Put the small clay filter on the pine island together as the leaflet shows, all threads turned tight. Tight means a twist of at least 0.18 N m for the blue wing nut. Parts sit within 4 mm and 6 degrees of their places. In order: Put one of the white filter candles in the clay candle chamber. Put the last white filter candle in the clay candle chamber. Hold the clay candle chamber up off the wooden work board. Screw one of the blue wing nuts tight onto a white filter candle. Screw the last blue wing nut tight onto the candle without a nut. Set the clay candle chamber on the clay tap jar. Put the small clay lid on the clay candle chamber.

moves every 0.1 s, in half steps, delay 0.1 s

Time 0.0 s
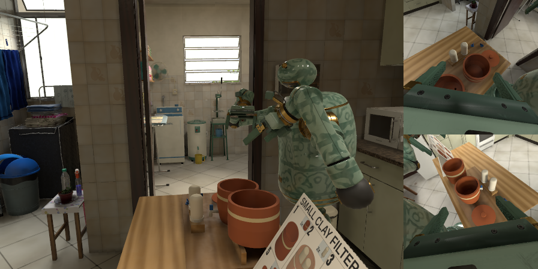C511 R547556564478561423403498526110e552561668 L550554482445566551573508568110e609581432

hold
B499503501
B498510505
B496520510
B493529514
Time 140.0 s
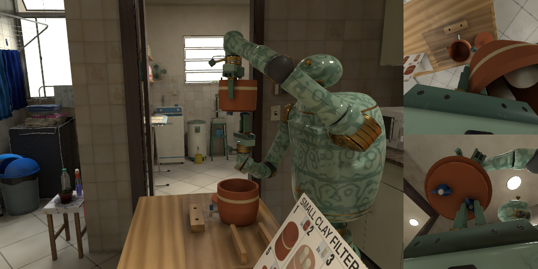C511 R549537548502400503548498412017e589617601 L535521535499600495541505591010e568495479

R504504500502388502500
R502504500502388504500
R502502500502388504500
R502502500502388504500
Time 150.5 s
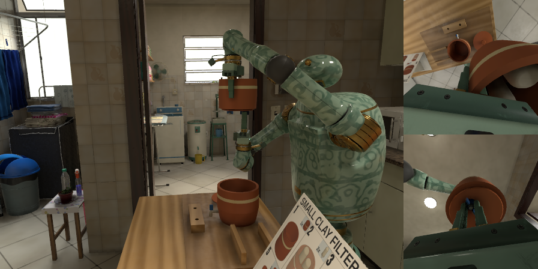C511 R550535548502400503531504595017e564595617 L535520535500600497541502591010e568495479

R504496500498610498500
R504498500498610498500
R502498500498608496500e541538476
R502496498498608496500
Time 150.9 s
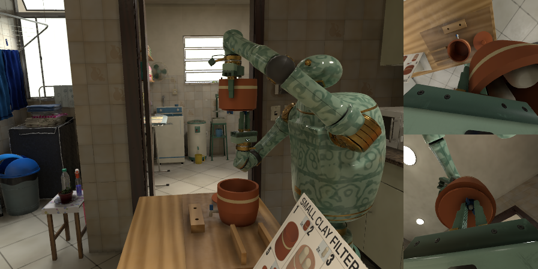C511 R550535548502400503592503540017e573605613 L535520535500600497541503591010e568495479

R504496498498608498500
R504496498498608498500
R502496498496608498500
R502496500496608498500
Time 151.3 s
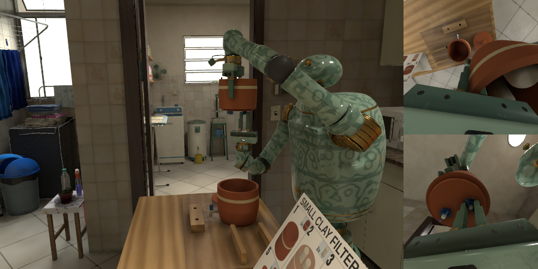C511 R550535548502400503591501459017e583614606 L535520535500600497541503591010e568495479

R502498500498608496500e549526453
R504502500498580496500
R504510498498534498500
R502510498500506500500
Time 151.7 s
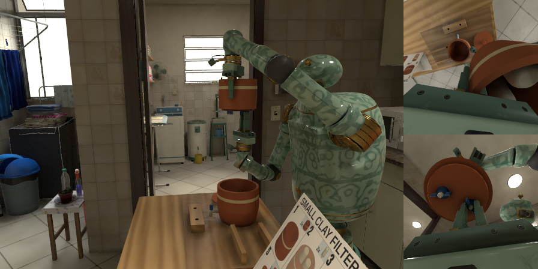C511 R550535548502400503538498408017e593620596 L535520535499600497541503591010e568495479

hold
hold
R504502498
hold
R504504500
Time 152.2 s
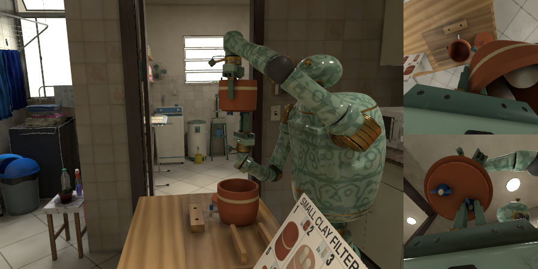C511 R549536548502400503535498406017e594620595 L535521535499600496541504591010e568496479

R504506500
hold
R502506498
hold
hold
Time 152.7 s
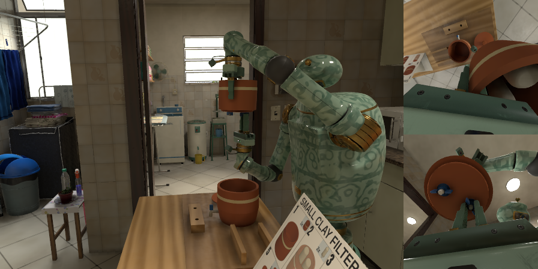C511 R549537548502400503535498406017e594620595 L535521535498600496541505591010e568496479

hold
R504504500500470502500
R504502500502424502500
R504502500502396502500
R504502500502390504500
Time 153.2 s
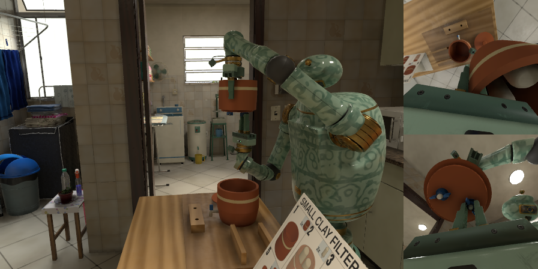C511 R549537548502400503558498419017e591619599 L535521534498600496541505591010e568496479

R504502500502388504500
R504502500502388504500
R504502500502388504500
R502504500502388504500
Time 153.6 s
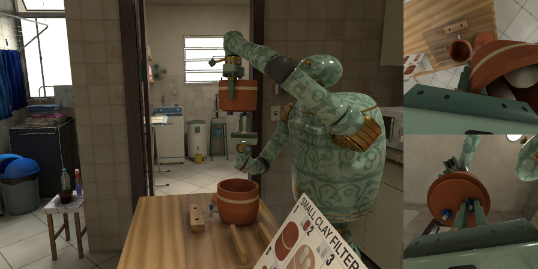C511 R550537548502400503599501487017e580612608 L535521534499600495541505591010e568495479

R502502500504388504500
R502502500504388504500
R504502500502388502500
R504502500502388502500
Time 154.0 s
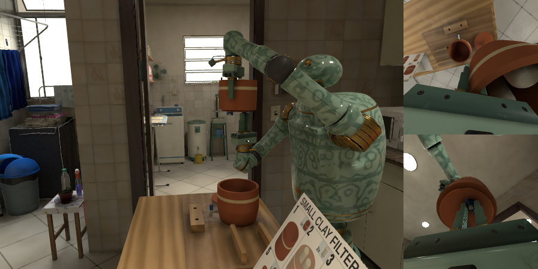C511 R550536548502400503576504565017e570603614 L535521535499600496541505591010e568495479

R502502500502388504500
R502504500502390504500
R502504500504390504500
R502502500504388504500
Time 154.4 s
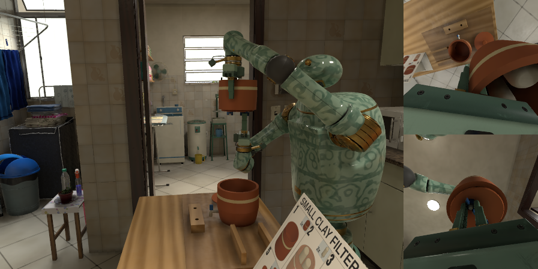C511 R550537548502400503503504600017e562594617 L535521535499600495541505591010e568495479

R504502500502388504500
R504502500502388502500
R502504500504388502500
R502502500504388504500
